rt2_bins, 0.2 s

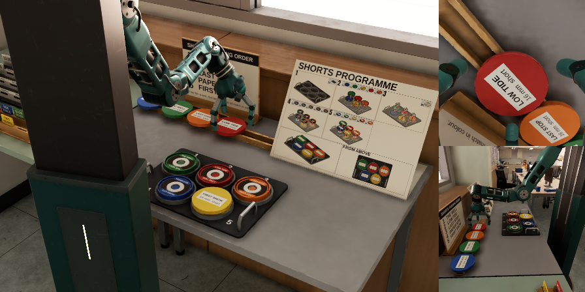R 516 -152 60, -1 0 -100, -2 100 0, 116, tips 0 -66 153, 58 33 153, -57 33 153. Base. Camera -1024 -560 954, 81 24 -53, 26 -96 -2

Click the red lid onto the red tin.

0 132 129 127 127 128 130 53 128 128 128 128 128 128 128 128 128 128 128 128
